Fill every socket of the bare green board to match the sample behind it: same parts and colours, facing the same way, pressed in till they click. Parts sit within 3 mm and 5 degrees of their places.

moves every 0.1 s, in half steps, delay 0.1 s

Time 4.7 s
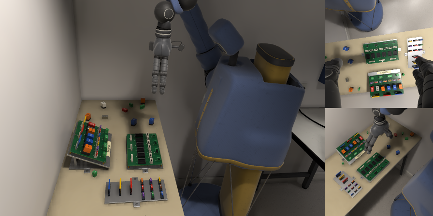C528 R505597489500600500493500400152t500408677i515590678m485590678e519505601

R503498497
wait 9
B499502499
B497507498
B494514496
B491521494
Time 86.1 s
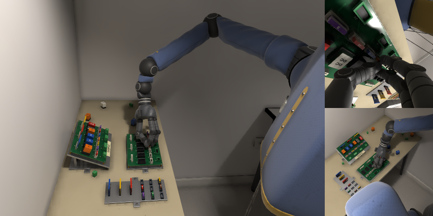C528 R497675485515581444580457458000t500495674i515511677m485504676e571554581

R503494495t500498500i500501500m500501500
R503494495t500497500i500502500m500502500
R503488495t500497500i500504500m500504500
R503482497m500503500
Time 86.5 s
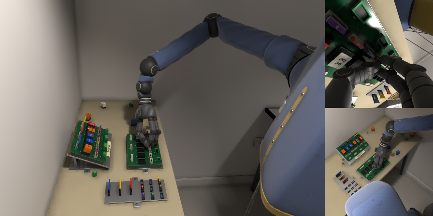C528 R498674484514582444580457458000t500492675i515512678m485505676e572554582

Ri500501500
Rt500498500i500499500m500503500
R500498497t500496501m500504501
Rt500496501m500505501
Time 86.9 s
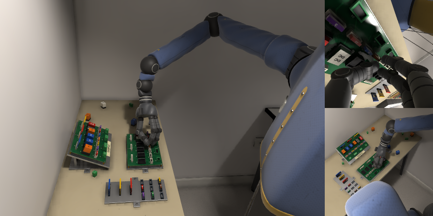C528 R498672484514582444580458458000t500490675i515514678m485508676e573553582

Rt500496501i500501500m500505501
R502492496t500497501m500504501
R502486496
R504474486
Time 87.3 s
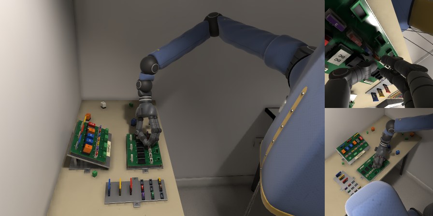C528 R498672484514582444580458458006t500485676i515514678m485514677e573553582

R508466470t500499500e499484498
R517474439
R524488410
R528502393500500503500
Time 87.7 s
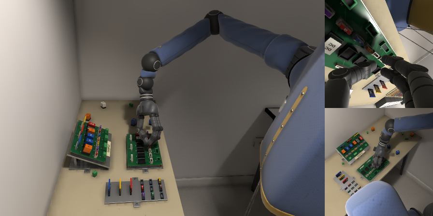C528 R499667478514582444580458458008t500484677i515515678m485514678e572550581

R528506390498500504500e464522478
R530508389498500504500e459518479
R530508389
R530510392498500504500
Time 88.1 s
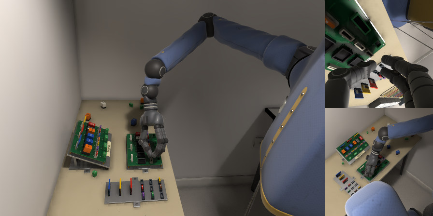C528 R505668456512582444581459458008t500484676i515515678m485515678e564554577

R526510400
R521512422e462522477
R513514447
R507510474
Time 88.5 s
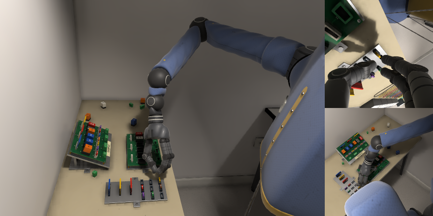C528 R510671437511582444582460458008t500484676i515515678m485515678e553559570

R505502491
hold
R502498499
hold
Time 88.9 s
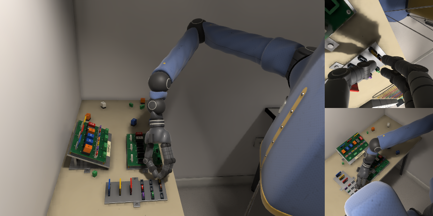C528 R511672434511582444582460458008t500484676i515515678m485515678e552560569

hold
R500500497
hold
hold
hold
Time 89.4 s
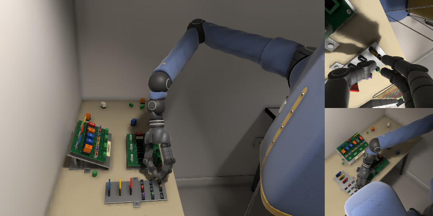C528 R511672433511582444582460458008t500484676i515515678m485515678e551560569

R502508499
R502520499
R502526499
R500522500
R502512499
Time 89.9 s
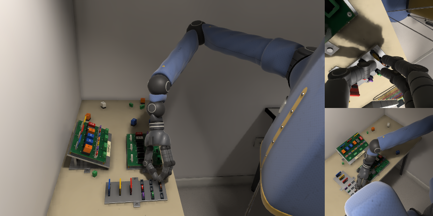C528 R511676434511582444582460458008t500484676i515515678m485515678e551563569

R500504497
hold
hold
Rt500504500i500496500m500497500
Rt500505500m500496500
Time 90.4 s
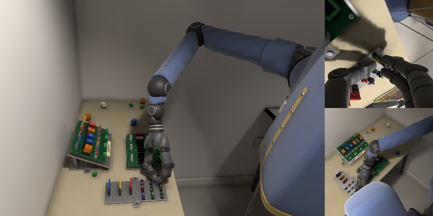C528 R510678434511582444582460458008t500484676i515515678m485515678e551564568

Ri500496500
Rt500505500i500495500m500496500
Rt500504500m500496500
Rt500501500i500499500m500499500
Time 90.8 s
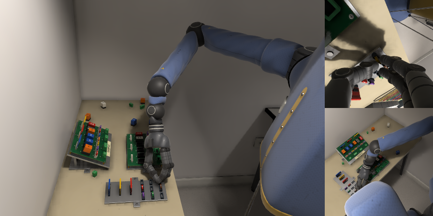C528 R510678434511582444582460458000t500489677i515510678m485510678e551564568

Rt500503498i500497498m500499499
Rt500507496i500494497m500496498
Rt500511495i500491496m500493497
hold
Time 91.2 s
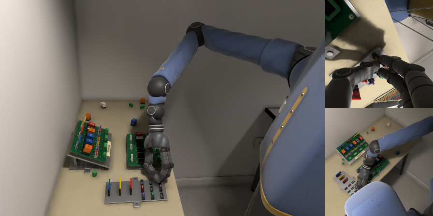C528 R510678434511582444582460458000t500491676i515510678m485507677e551564568

Ri500490496
hold
hold
R500482497
R500468503
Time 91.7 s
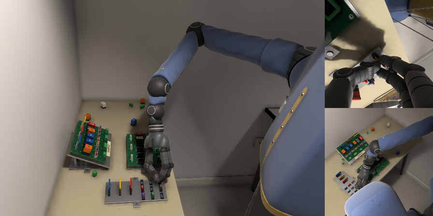C528 R510678434511582444582460458000t500492675i515510678m485505676e551564568

R495464525e524474519
R488470551500500503500e540470526
R480476579
R476484596
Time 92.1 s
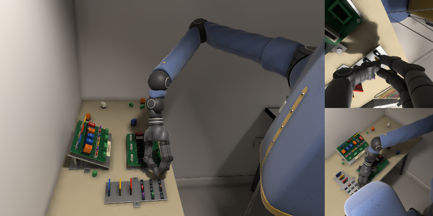C528 R509672439510582444582461458000t500492675i515510678m485505676e555559572

R472486601
R474486600e554480533
R474488597501500502500e549476527
R476490590
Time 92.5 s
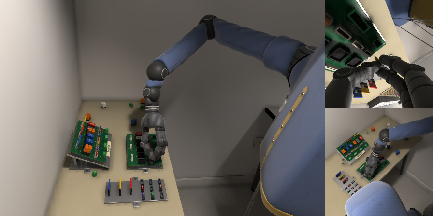C528 R504669460510582443582461458000t500492675i515510678m485505676e568555579

R484500568
R489506546
R494506521
hold
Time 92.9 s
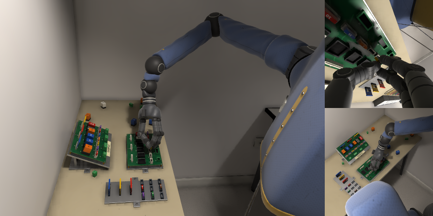C528 R500669475509582443582462458000t500492675i515510678m485505676e574553583

hold
hold
hold
hold
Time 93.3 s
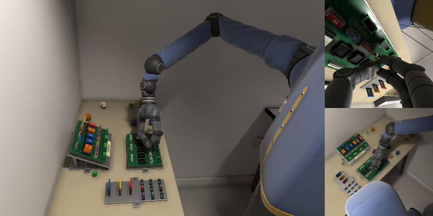C528 R500669476509582443582462458000t500492675i515510678m485505676e574553583

R502504499
R504512499
R504516499t500507497i500489495
R502514499
R502508499
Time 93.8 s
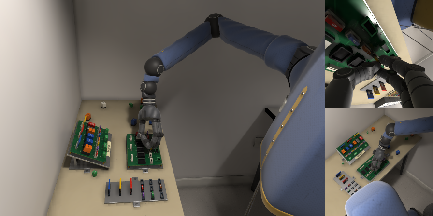C528 R500672476509582443582462458000t500492675i515510678m485505676e574554583

hold
hold
hold
R497502497t500513494i500485493m500492496
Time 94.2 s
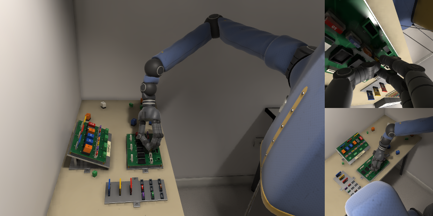C528 R500673476509582443582462458000t500492675i515510678m485505676e574555583

R495502497t500518491i500481491m500488494
R495502497
R496502498i500480491
hold
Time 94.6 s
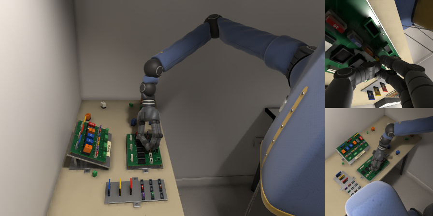C528 R499673476509582443582462458000t500494675i515510678m485504675e573555582

Ri500479490
hold
hold
R497504497
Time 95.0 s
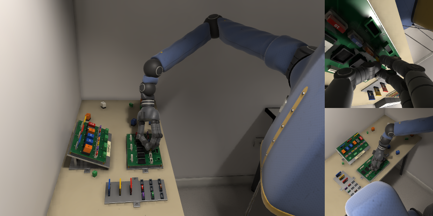C528 R499673476509582443582462458000t500494675i515510678m485504675e573555582

R497506497
R497508497
R497510497
hold
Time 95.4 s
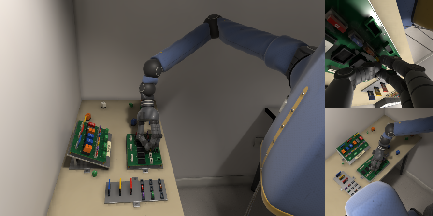C528 R499673476509582443582462458000t500494675i515510678m485504675e573555582

R499506498
hold
hold
R499508498
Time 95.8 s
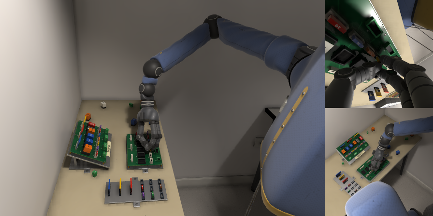C528 R499674476510582443582461458000t500495675i515510678m485504675e572556582

R499510498
R499514498501500494500
R497514497501500489500
R497512497502500490500t500517490i500481492
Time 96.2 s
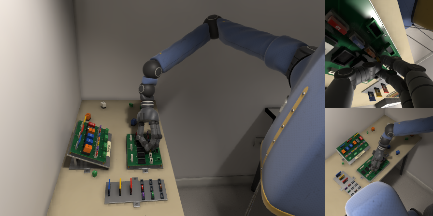C528 R499674477511582443582460458000t500495675i515511677m485504675e571556581

hold
hold
R500512497502500496500
R499512496504500492500
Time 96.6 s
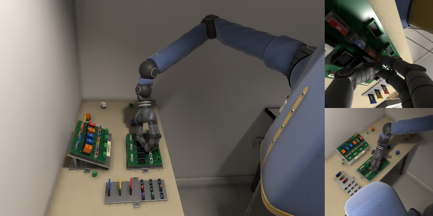C528 R498675477515581444580456458000t500496674i515511678m485504675e568556580

R499510496502500493500e481498490
hold
R502510496
hold
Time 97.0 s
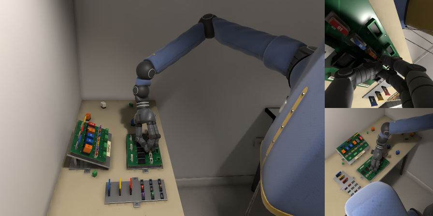C528 R498675477519581444578453458000t500496673i515512678m485505676e565555578

hold
R503504495t500508496i500489496m500494497
R505498496t500499500i500499500m500499500
R505496496t500499500i500502500m500501500
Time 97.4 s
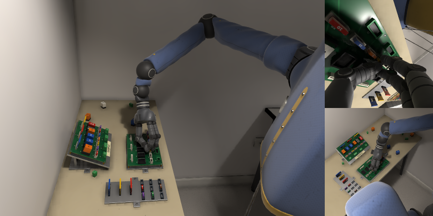C528 R498675477519581444578453458000t500496674i515512678m485505676e565555578

R503496495t500498500i500503500m500503500
R503488495t500498499i500503500m500503500
R503480497
R503482497
